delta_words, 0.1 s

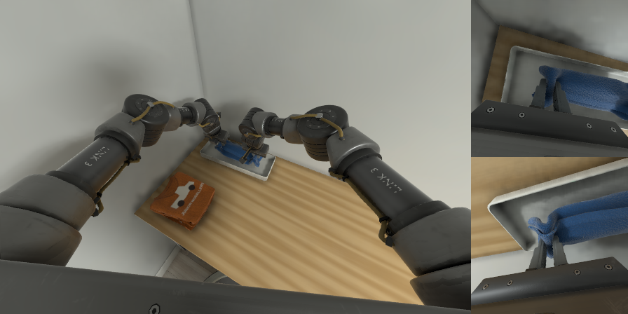R 104 629 539, 17 92 35, -90 0 44, 13. L -73 629 624, 17 92 35, 90 0 -44, 15. Base. Head 5 50. Camera 708, 0 77 64, 100 0 0

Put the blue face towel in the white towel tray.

R left 5 down 9 tipaway 0 close 3 L left 5 down 9 near 1 tipaway 0 close 5 E500500
